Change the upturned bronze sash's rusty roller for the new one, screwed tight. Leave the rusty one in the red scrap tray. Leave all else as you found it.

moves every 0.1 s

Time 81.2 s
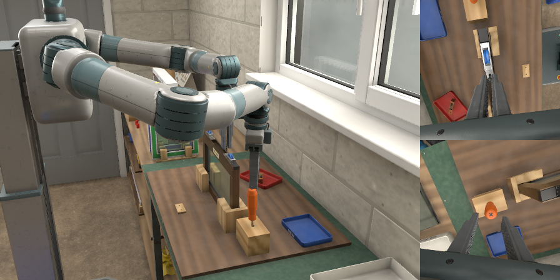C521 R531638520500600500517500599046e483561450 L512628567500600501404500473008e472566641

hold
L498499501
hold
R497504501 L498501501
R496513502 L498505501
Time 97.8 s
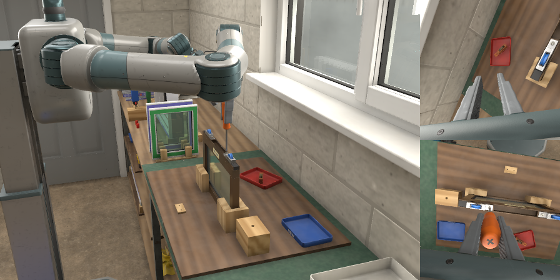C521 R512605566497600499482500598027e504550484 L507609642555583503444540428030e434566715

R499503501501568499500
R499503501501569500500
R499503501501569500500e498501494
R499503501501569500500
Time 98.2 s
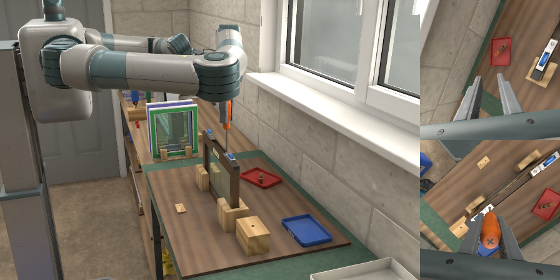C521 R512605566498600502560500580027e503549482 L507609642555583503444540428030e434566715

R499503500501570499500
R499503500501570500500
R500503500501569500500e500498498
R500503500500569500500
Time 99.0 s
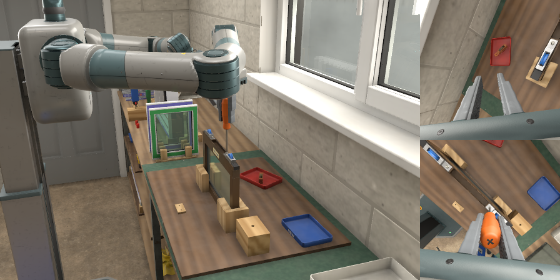C521 R513605566503600501573499432027e503548481 L507609642555583503444540428030e434566715

R499502499500569499500e502500503
R499502499500569499500
R499502499500569499500
R499502499500570500500e501498504 Le500502500
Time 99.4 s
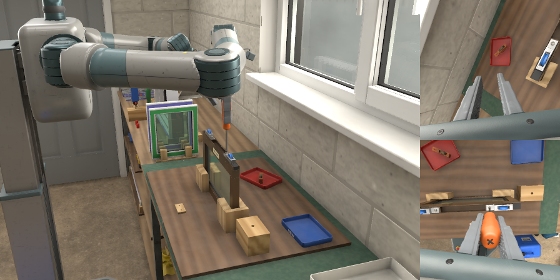C521 R513605566503600499499499400027e503547483 L507609642555583503444540428030e434566715

R499502499500570500500
R499502499500569500500
R498502499500566499500
R498498499500549499500
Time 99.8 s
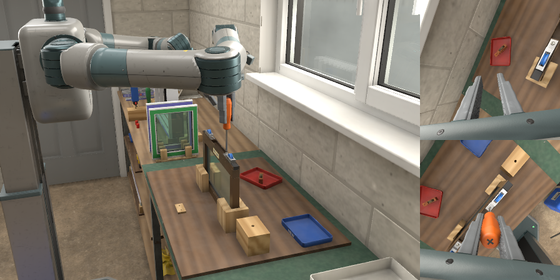C521 R513605566502600497427499432027e504546484 L507609642555583503444540428030e434566715

R498493500500525500500
R499493500500490500500
R499494500500460500500
R499497500500441500500e499499497
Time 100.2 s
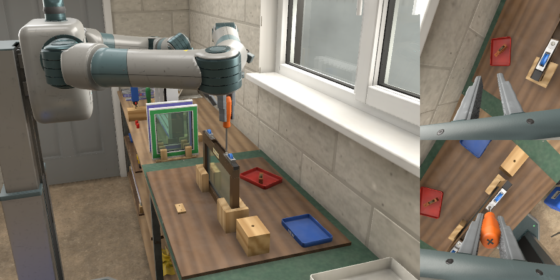C521 R513603566502600497439499421027e504546484 L507609642555583503444540428030e434566715

R499499500500434500500
R499499500500432500500
R499499501500432500500
R499500501500432500500
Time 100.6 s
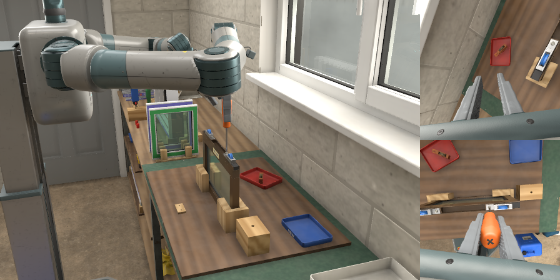C521 R513603566503600499517499402027e503546483 L507609642555583503444540428030e435567715

R499500501500432500500e499503496
R498499500500432500500
R498499500500432500500
R498500500500432500500
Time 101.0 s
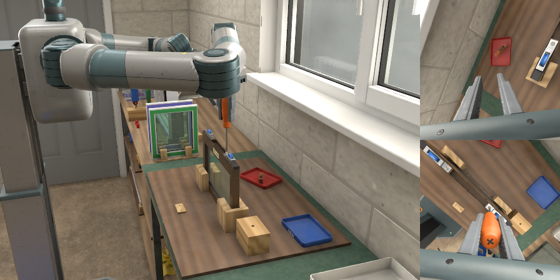C521 R513603566503600502585499447027e503547481 L507609642555583503444540428030e434566715

R498500500500432500500
R498500500500432500500e500503500
R498499500500432500500
R498499500500432500500
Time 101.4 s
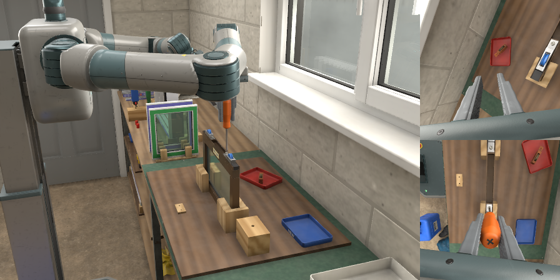C521 R512604566500600503596499527027e503548481 L507609642555583503444540428030e434566715

R498499500500432500500
R498500500499432500500
R498500500499432500500e503500506
R499500500499432500500
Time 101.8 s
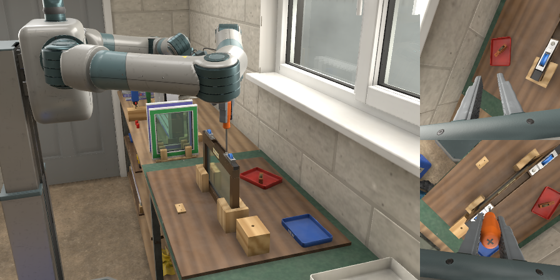C521 R512604566498600502544499590027e503550482 L507609642555583503444540428030e434566715

R499499499500432500500
R498499499500432500500
R498500499500435500500
R499502499500447500500
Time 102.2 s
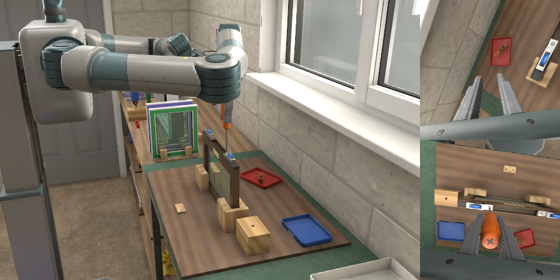C521 R512604566497600500465499594027e503550483 L507609642555583503444540428030e435567715

R499504500500463500500
R499504500500479500500
hold
hold
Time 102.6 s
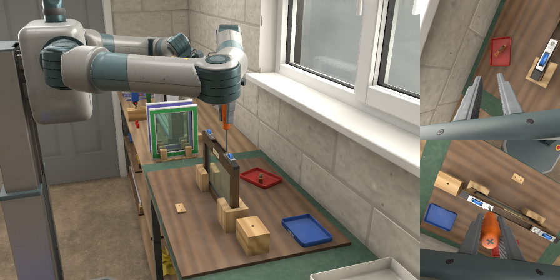C521 R512605566497600498443500582027e504551484 L507609642555583503444540428030e435567715

hold
hold
R499502501500524500500e500499500
R499502501500547500500
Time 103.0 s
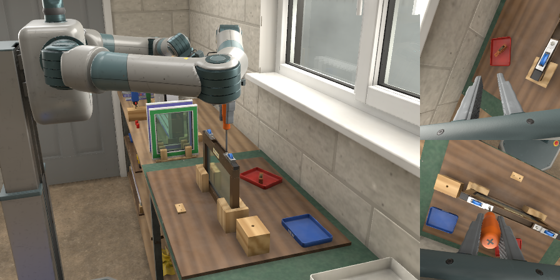C521 R512605566497600498455500589027e504551484 L507609642555583503444540428030e435567715

R499502501500564500500
R498502500501568499500
R499502500501569499500
R499502501501569499500e498500494
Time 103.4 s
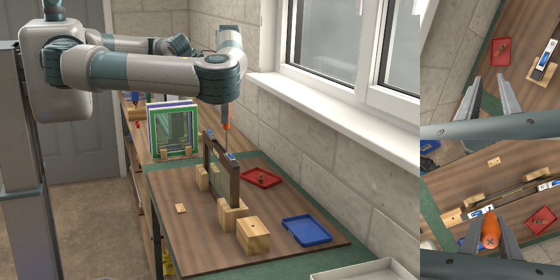C521 R512605566498600501534500594027e503551482 L507609642555583503444540428030e434566715

R499502501501569500500
R499502501501569500500
R500502500501569500500
R500502500501570500500e499498497
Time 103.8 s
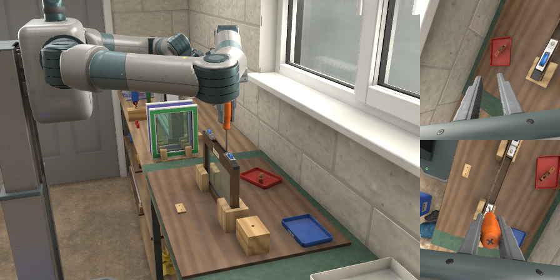C521 R512605566499600503592500539027e503550481 L507609642555583503444540428030e434566715

R500502500500570500500
R500502500500569499500
R500502500500569499500
R499502500500569499500
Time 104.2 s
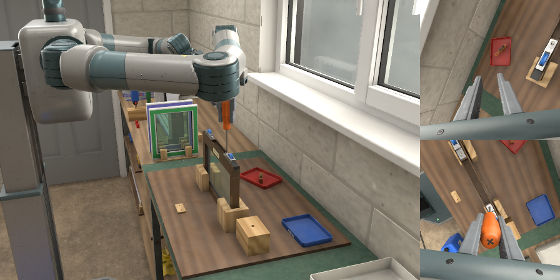C521 R513605566502600502590499457027e503549481 L507609642555583503444540428030e435567715

R499502499500570499500
R499502499500569499500
R499502499501569499500e501498502
R499502499501569500500
